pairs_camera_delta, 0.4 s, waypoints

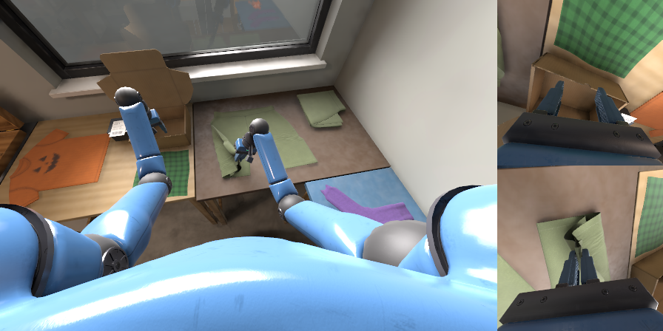R -50 -36 811, -41 48 78, -90 -5 -44, 10. L -431 -158 781, -9 32 94, -90 37 -21, 60. Base. Camera 761, 0 -50 -87

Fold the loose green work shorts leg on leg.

R: position x=-23 y=+14 z=-8 rotation rx=+0.0 ry=-1.3 rz=-1.4 grip=-5 | L: position x=+0 y=+0 z=+1 | base forward=+13 left=-8 turn_left=-1.5
